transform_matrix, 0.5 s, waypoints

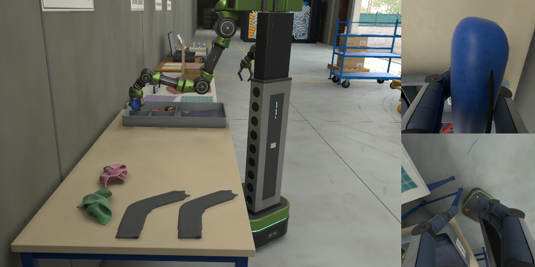R 407 -269 1047, 0 0 -100, -77 -64 0, 36, tips 0 -27 146, 12 26 147, -12 26 147. L 355 697 947, 0 0 -100, 70 71 0, 0, tips 0 4 142, 12 -4 143, -12 -4 144. Base. Camera -1671 1680 1556, 76 -56 -32, -59 -81 2
right matrix: 0.642 -0.767 -0.001 0.407 -0.767 -0.642 -0.005 -0.269 0.003 0.004 -1.000 1.047; gripper: 0.036; thumb: 0.000 -0.027 0.146; index: 0.012 0.026 0.147; middle: -0.012 0.026 0.147
left matrix: -0.714 0.701 -0.001 0.355 0.701 0.714 -0.003 0.697 -0.001 -0.002 -1.000 0.947; gripper: 0.000; thumb: 0.000 0.004 0.142; index: 0.012 -0.004 0.143; middle: -0.012 -0.004 0.144
base: 0.000 0.000 0.000

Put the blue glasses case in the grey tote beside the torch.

right matrix: 0.642 -0.767 -0.001 0.407 -0.767 -0.642 -0.004 -0.269 0.002 0.003 -1.000 1.047; gripper: 0.037
left matrix: -0.371 0.929 0.002 0.534 0.929 0.371 -0.004 0.582 -0.005 0.000 -1.000 0.947; thumb: 0.000 -0.005 0.138; index: 0.012 0.005 0.139; middle: -0.012 0.002 0.141
